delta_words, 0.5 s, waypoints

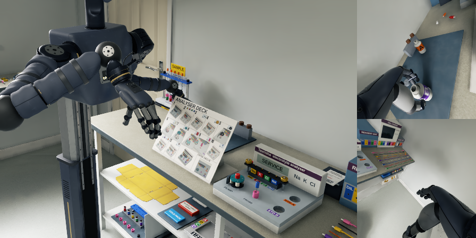R -93 435 972, 0 100 0, 82 0 -57, 96, tips 15 -12 123, 21 106 124, 4 106 125, -13 107 122, -28 104 102. L 86 824 1952, 0 100 0, -100 0 0, 49, tips 15 -15 124, 23 -80 126, 6 -79 126, -10 -40 66, -21 -39 60. Base. Camera 894, 1 39 92, 100 -3 0

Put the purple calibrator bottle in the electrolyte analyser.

R right 0t500500500 L down 4 tipaway 0 close 16t500492500i500510500m500510500l500500500 B500500500
